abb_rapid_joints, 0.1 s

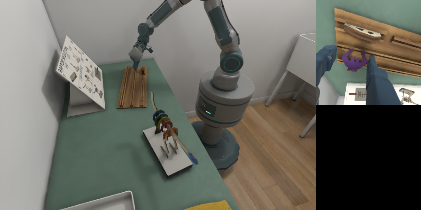R joints 49 25 107 19 31 -31, 446 -417 56, 32 -11 -94, 54 84 8, 70. Torso joints 41. Camera 923 532 649, -43 -61 -66, -82 57 0
MoveAbsJ [49.2,25.4,107.2,19.0,31.3,-30.7], vmax, fine, tool0;
g_MoveTo 70.1;
Set_torso [40.5];

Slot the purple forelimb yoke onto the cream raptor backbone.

MoveAbsJ [49.3,25.4,107.1,19.0,31.5,-30.7], vmax, fine, tool0;
g_MoveTo 55.1;
